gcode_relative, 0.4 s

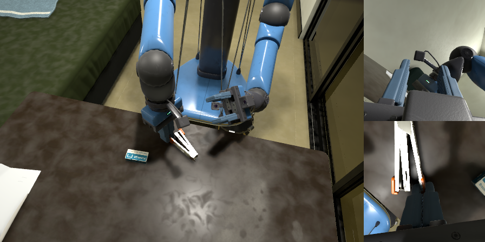R 711 -34 757, 6 10 -99, 87 -50 0, 6. L 678 82 865, 72 -49 49, -69 -46 56, 44. Camera 1079 87 1335, -59 -13 -80, -24 97 2

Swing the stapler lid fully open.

T1 G91 G1 X12.8 Y8.8 Z23.2 A3.6 B-4.6 C0.4 S0.0
